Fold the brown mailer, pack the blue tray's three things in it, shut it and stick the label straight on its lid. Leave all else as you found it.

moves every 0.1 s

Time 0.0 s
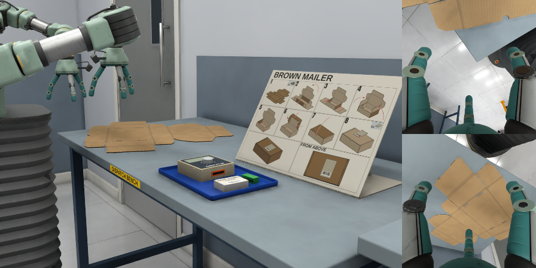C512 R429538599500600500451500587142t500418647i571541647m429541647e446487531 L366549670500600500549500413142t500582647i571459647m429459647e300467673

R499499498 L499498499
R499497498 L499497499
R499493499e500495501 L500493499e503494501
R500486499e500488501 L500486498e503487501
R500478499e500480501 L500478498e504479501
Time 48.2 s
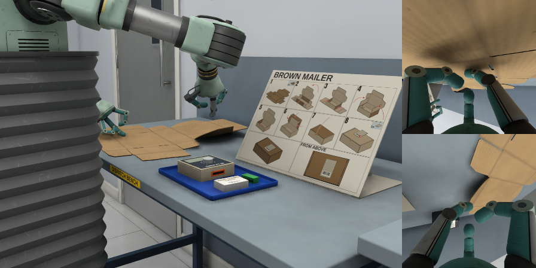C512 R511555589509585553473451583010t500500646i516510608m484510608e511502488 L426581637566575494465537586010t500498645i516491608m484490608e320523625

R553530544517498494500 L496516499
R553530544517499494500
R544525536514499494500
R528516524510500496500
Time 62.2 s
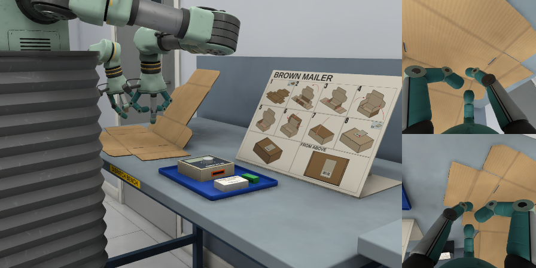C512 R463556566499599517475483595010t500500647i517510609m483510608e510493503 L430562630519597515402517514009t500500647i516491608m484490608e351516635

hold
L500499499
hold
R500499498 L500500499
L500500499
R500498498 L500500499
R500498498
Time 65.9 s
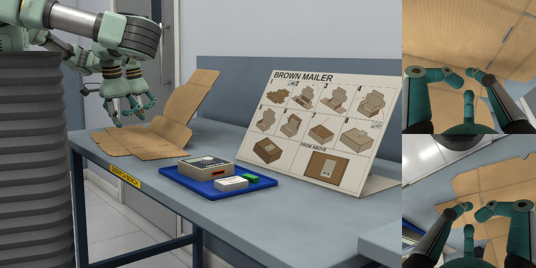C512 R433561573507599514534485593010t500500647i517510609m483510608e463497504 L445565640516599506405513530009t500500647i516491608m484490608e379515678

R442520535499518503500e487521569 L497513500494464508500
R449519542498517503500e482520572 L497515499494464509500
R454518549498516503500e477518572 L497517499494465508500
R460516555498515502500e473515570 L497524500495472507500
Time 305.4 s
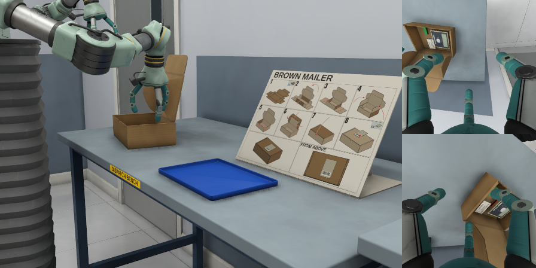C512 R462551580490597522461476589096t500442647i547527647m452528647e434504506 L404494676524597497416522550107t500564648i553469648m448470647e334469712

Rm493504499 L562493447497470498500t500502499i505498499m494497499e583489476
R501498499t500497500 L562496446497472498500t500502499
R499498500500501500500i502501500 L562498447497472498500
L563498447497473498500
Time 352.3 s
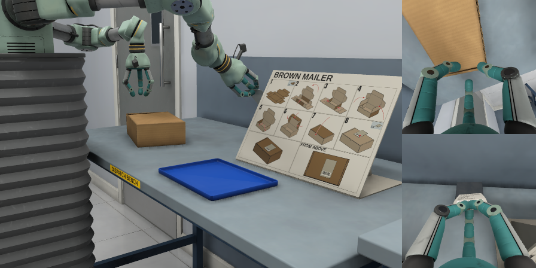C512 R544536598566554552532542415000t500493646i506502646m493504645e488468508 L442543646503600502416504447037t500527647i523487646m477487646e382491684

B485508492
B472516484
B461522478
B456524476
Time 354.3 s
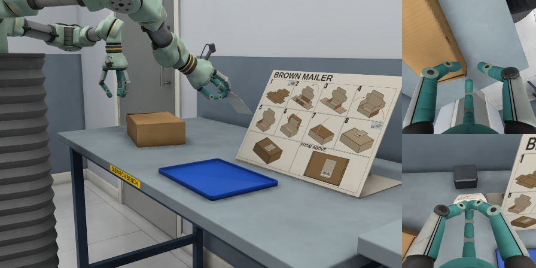C512 R519536579571554545524542413000t500493646i506502646m493504645e455468495 L422543636503600502411504455037t500527647i523487646m477487646e366491680

R479497514500502500500 L513497512500513500500
R461497529499504501500 L528496524500527501500
R444496542499506502500 L540495534500538501500
R438495546499507502500 L543495538500542501500e520514481
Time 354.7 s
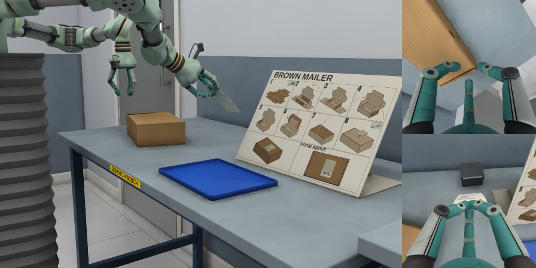C512 R508535588572555542519542411000t500493646i506502646m493504645e456468500 L431542643503600501402503481037t500527647i523487646m477487646e368493678

R436495546499507502500 L544495539500544501500
R435495546499507502500 L544494538500544501500
R435495545498507502500 L545494538500544501500
R437495544498506502500 L544494537501544501500
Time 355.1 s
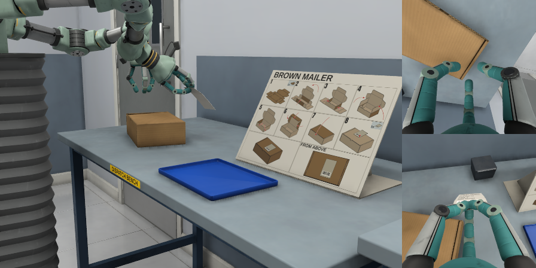C512 R488534602573558536511542410000t500493646i506502646m493504645e456467517 L446540656501600499404501528037t500527647i523487646m477486646e376495671

R441496541498506502500 L540494534501541500500
R447496537499505501500 L536495531501537500500
R449496535499505501500 L529496525501531500500
R447496537499506501500 L518496516501521500500
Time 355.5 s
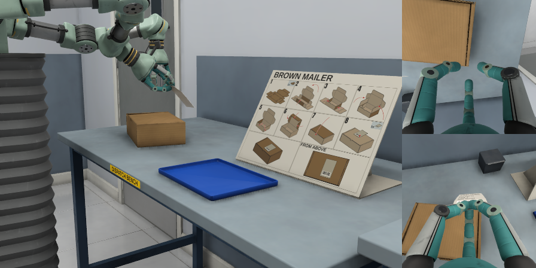C512 R471533614574559531505540409000t500493646i506502646m493504645e452466536 L458539666500600499422501563037t500527647i523487646m477486646e387492660

R442495541499506502500 L508497507
R438495544499507502500
R441495541499506502500
R458496529
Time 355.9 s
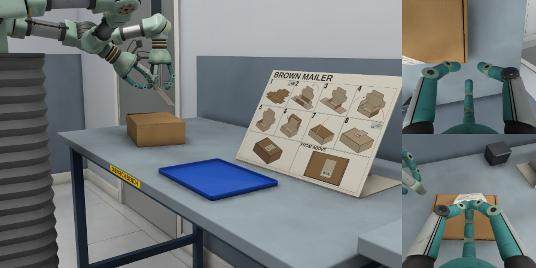C512 R453532628575561525498540408000t500493646i506502646m493504645e443464558 L460539668500600500426500568037t500527647i523487646m477486646e390489656

hold
R492498504500501500500
hold
hold
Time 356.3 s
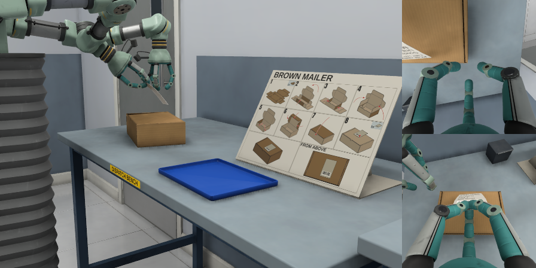C512 R450532630575561524497539408000t500493646i506502646m493504645e439464563 L460539667500600500426500568037t500527647i523487646m477486646e390489656

hold
hold
hold
R500499498 L496498497
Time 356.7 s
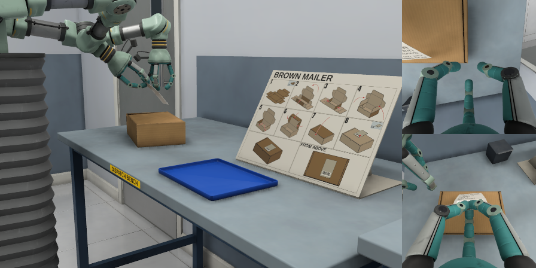C512 R450532630575561524497539408000t500493646i506502646m493504645e439464564 L460539668500600500426500568037t500527647i523487646m477486646e390489656

hold
L496498497
hold
hold
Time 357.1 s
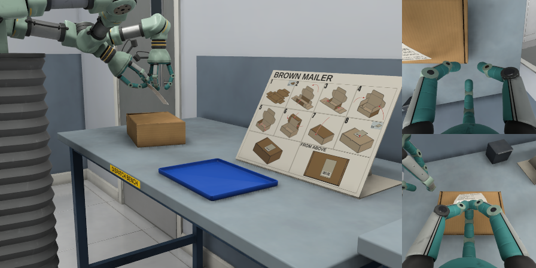C512 R450532630575561524497539408000t500493646i506502646m493504645e439464563 L459539667500600500426500568037t500527647i523487646m477486646e389490657

hold
R500511498 L503506482
R501523497 L509515466
R501533496 L514523452
R501534496 L516526448
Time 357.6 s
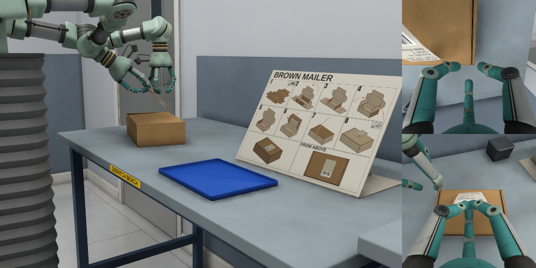C512 R450538630575561524497539408000t500493646i506502646m493504645e439468564 L462543660500600500426500568037t500527647i523487646m477486646e392492653

R498531495 L516527447
R495526496 L514525450
R492522496 L509517463
R491520496 L504509478
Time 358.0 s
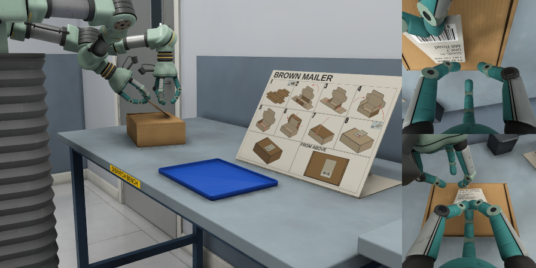C512 R450548629575561524497539408000t500493646i506502646m493504645e438475565 L467551645500600500426500568037t500527647i523486646m477486646e396495642

R491520497
R492519498
R493519497
R493517497 L497498499
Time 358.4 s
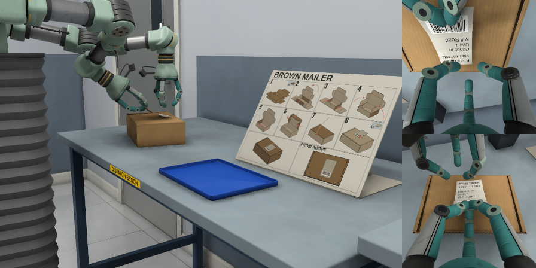C512 R447554628575561524497539408000t500493646i506502646m493504645e437480566 L468553643500600500426500568037t500527647i523486646m477486646e397496641

R495512497
hold
hold
hold
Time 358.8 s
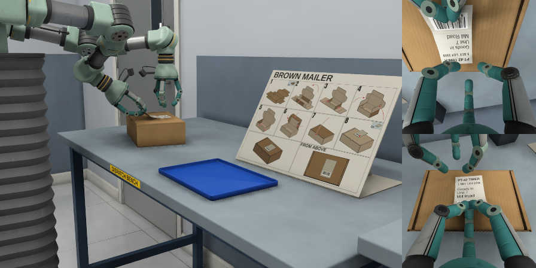C512 R446558628575561524497539408000t500493646i506502646m493504645e437483566 L468552643500600500426500568037t500527647i523486646m477486646e397496641

hold
R498499501500503500500
R498499502500505500500
R497498504500507500500
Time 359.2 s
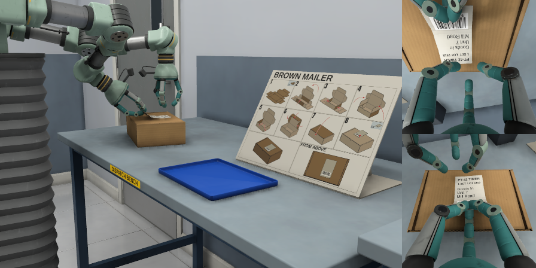C512 R446558628576561522495539408000t500493646i506502646m493504645e436483567 L468552643500600500426500568037t500527647i523486646m477486646e397496641

R498498504500507500500
hold
hold
hold
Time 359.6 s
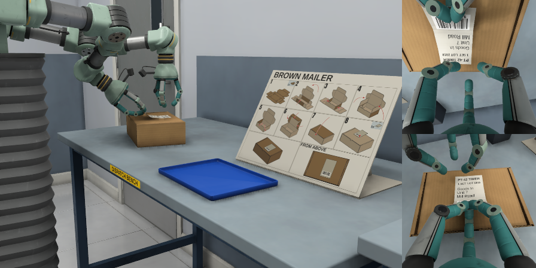C512 R446558629577562517489539409000t500493646i506502646m493504645e434484570 L468552643500600500426500568037t500527647i523486646m477486646e397496641

hold
L501506489
L505514480
L506519476
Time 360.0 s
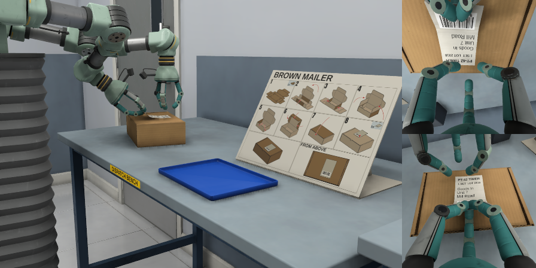C512 R446558629577561517489539409000t500493646i506502646m493504645e434484570 L469555640500600500426500568037t500527647i523486646m477486646e398496638

L505520479
L502518486
L499516493
L497510497
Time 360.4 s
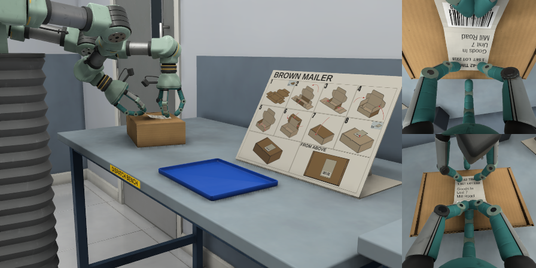C512 R446558629577561517489539409000t500493646i506502646m493504646e434484570 L471561635500600500426500568037t500527646i523487646m477486646e400496631

hold
hold
L496504499
R499499500 Lt500501501
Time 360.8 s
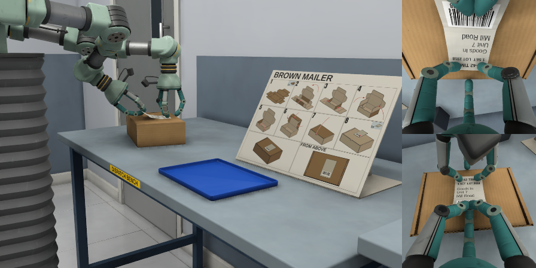C512 R446558629577561517489539409000t500493646i506503646m493505646e434484570 L471561635500600500427500568037t500526646i523487646m477486646e401495630

hold
Rt500506497i491496495m507495496
Rt500502499i497498499m502498499 Li500499501
Rt500499500i501500500m499500500
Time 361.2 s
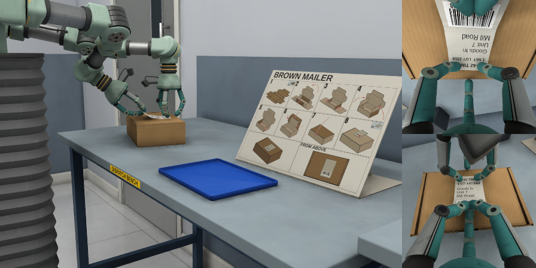C512 R446558629577561517489539409000t500493646i507503647m493505646e434484570 L471561635500600500426500568037t500526646i523487646m477486646e401495629

Rt500498500i502501500m498501500
Rt500497500i503502500m497502500
Rt500496500i503502500m496502500 Lt500502501i501499502
Rt500493500i506504499m492504500 Li501498502
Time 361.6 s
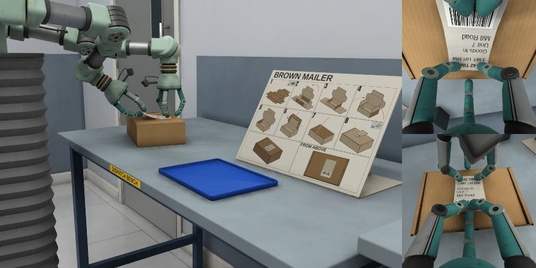C512 R446557629577561517489539409007t500489646i510505647m490507646e434484570 L471561635500600500427500568037t500527647i523487646m477486646e401495629

Rt500494500m492503500
Ri504503500m492503500
Rt500498500m494502500
hold
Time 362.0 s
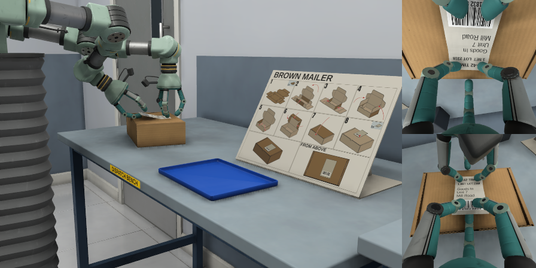C512 R446557629577561517489539409020t500484646i514508646m482511646e434484570 L471561635500600500427500568037t500527647i523488647m477486646e401495629

Rm498499500 Li501497501
hold
R498497499m499499501
R497494499m500498501 Lt500502500i502496501
R495492498
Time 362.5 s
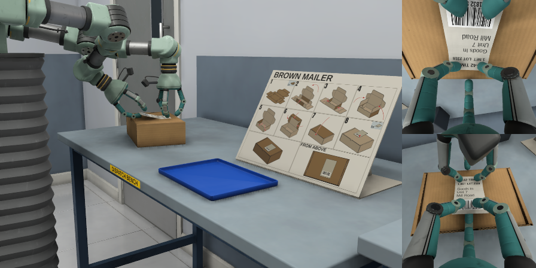C512 R446557629577561517489539409021t500483646i514508647m481511647e434483570 L471561635500600500427500568037t500527646i523487646m477486646e401495629

R491492497m501498500
R484493495m501498499
R477495493501501501500m502499499e497503503
R475497491505503501500m503499499e498510501 Li502495502
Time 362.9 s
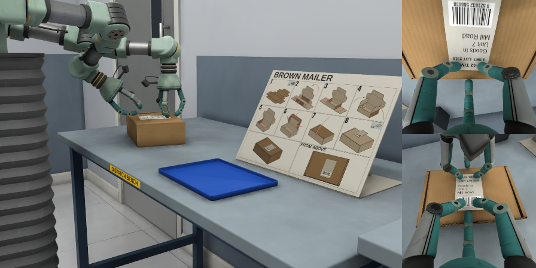C512 R441555628577561518489540409019t500483646i514508647m482509647e433482571 L471561635500600500427500568037t500527646i523487646m477486646e401495630

R473500489510507503500e498514500
R474503489517512504500e498514500
R476505489523516506500 Lt500502501
R478507490528519507500m501500500
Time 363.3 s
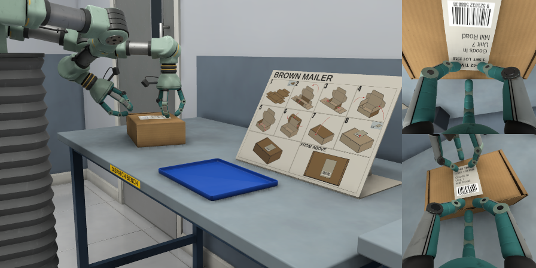C512 R433556624576562519476555420018t500483646i514508647m484508646e432485571 L471561635500600500427500568037t500527646i523487646m477486646e401495630

R479508490530520508500
R480511490530520509500 Lt500502502
R482514491529519508500 Li502495503
R488522493521515506500
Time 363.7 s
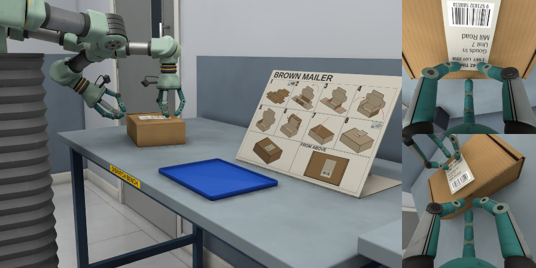C512 R427560622575561523456574449018t500483646i514508647m485508646e431489571 L471561636500600500427500568037t500526647i523487647m477486646e401495630

R494530497513509504500e497537491
R502533500e498545485
R506532500 Lt500503501i503495502
R511523502
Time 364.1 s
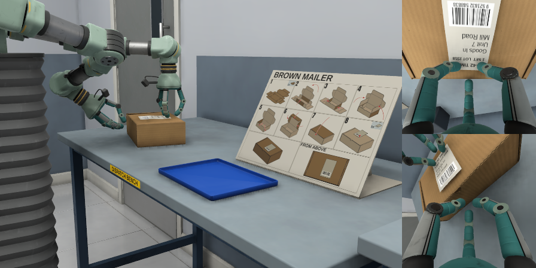C512 R427570622575562523451576457018t500483646i514508647m485508646e430501568 L471561636500600500427500568037t500526647i523487647m477486646e401495630

R513513503
R511505503 Li503495501
Lt500503500
R503499500
